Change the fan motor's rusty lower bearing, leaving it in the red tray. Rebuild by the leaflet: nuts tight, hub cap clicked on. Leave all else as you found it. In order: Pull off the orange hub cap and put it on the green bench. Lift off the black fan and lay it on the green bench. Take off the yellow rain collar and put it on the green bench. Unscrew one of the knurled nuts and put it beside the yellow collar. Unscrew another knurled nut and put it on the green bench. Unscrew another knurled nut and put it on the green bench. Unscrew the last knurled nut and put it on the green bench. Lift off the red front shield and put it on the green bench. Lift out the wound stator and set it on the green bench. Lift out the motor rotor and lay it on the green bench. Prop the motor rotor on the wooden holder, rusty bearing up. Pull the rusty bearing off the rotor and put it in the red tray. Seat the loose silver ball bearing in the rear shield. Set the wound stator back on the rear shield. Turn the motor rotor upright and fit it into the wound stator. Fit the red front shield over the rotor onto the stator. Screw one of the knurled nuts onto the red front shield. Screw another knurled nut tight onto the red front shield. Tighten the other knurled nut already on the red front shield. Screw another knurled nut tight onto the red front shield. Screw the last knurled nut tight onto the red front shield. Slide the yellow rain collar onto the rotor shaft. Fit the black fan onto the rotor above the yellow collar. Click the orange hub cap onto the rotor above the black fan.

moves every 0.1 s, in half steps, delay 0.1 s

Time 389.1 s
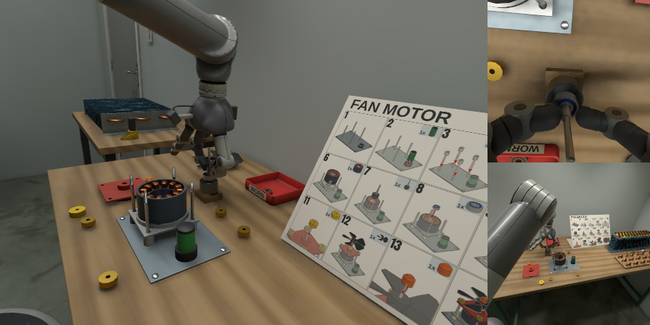C519 R482559403496600506439492579011t500481658i530623658m500515660r470625657e400457358

Rt500498500m500495501
Rm500495500
Rt500501499i500501499m500498499r500499501
Rt500507496i500498501m500493494r500494505
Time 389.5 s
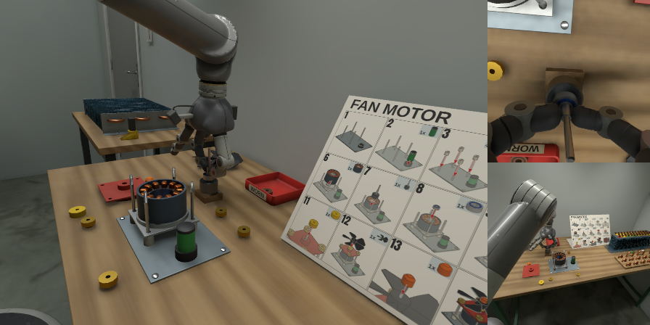C519 R481559403496600506439492579008t500480658i530623658m500511660r470625657e400457358

Rt500512494i500495505m500487491r500493506
Rt500512494i500492507m500484490r500493506
Rt500512494i500492506r500492506
Ri500492506m500483490r500492506
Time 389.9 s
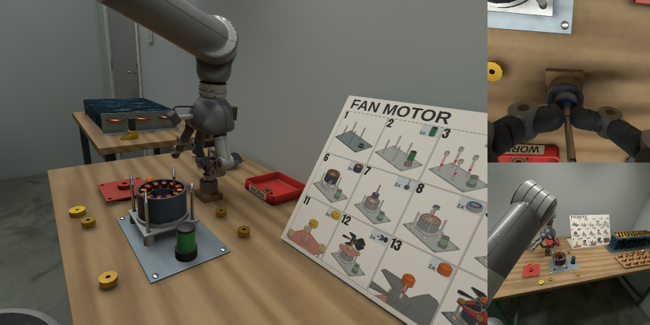C519 R482559403495600506439492579004t500484657i530615665m500511659r470617663e401457358

Ri500493505r500492506
Ri500494504r500492505
Rr500492505
Ri500497502r500492505
